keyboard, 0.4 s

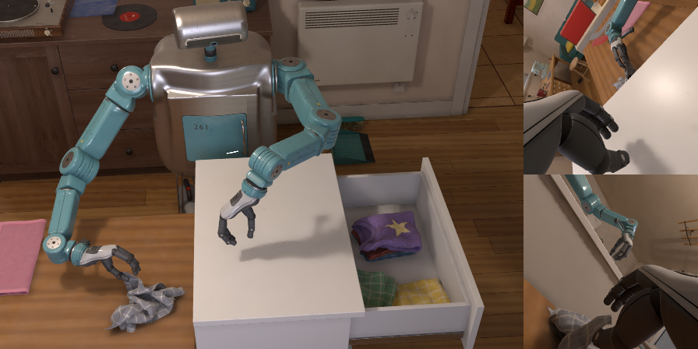R -396 1512 1362, 71 63 -31, 64 -76 -9, 37, tips 15 20 124, 21 72 125, 4 72 125. L -78 1327 1319, 18 97 -17, 97 -14 22, 30, tips 15 -24 125, 21 -70 125, 4 -69 125. Base. Camera 1600, -1 65 76, 100 2 0

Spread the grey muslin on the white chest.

R> a5 f1 w3 x10 thumb 0 2 0 index 0 -4 0 middle 0 -6 0
